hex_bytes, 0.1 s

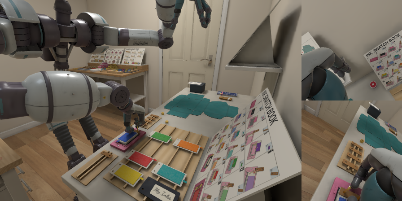R -82 384 607, -1 100 -1, 62 1 79, 8, tips 24 36 134, 27 75 136, 9 55 82. L 168 -84 717, 0 100 0, -84 0 54, 119, tips 22 14 152, 30 -130 154, 6 -130 154. Base. Camera 412, -1 36 93, 100 2 0

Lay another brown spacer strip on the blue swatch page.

800800800800800800D3D8007DE7FC7FA8267FC8007FB835800800800800800800000800800800800800800800800800800800800
